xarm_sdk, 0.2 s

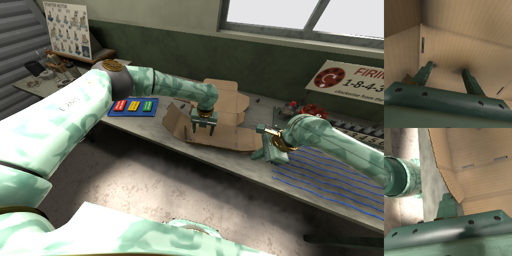R 430 -178 36, 0 33 -94, 100 1 0, 0. L 528 46 15, -5 0 -100, 1 -100 0, 70. Base. Camera 152 16 510, 61 13 -78, 22 -98 0
right.set_servo_cartesian([430.1, -178.3, 36.2, 179.9, -19.1, 90.4])
right.set_gripper_position(0)
left.set_servo_cartesian([527.8, 45.5, 15.1, 179.9, 2.7, 0.4])
left.set_gripper_position(542)
base.move(0.0, 0.0, 0.0)

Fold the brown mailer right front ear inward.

right.set_servo_cartesian([466.0, -167.3, 48.8, 180.2, -18.1, 90.3])
right.set_gripper_position(14)
left.set_servo_cartesian([527.6, 46.5, 3.8, 179.6, 3.4, 0.1])
